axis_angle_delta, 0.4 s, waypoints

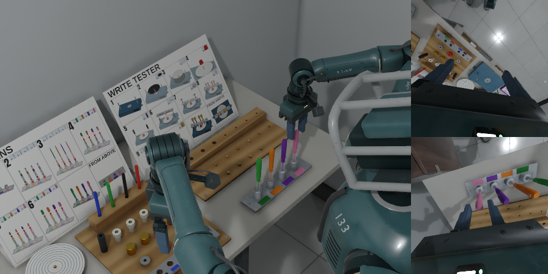R 281 -458 1006, 0 0 -100, 52 85 0, 37. L 453 110 1203, 0 0 -100, 0 100 0, 110. Base. Camera 144 819 2134, 23 -71 -67, -96 -27 -4

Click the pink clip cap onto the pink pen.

right position: 0.9 2.7 7.8; rotation: -0.11 -0.33 -0.94 0.6; gripper: 6.0
left position: 0.0 0.0 0.0
base: 0.0 0.0 0.0
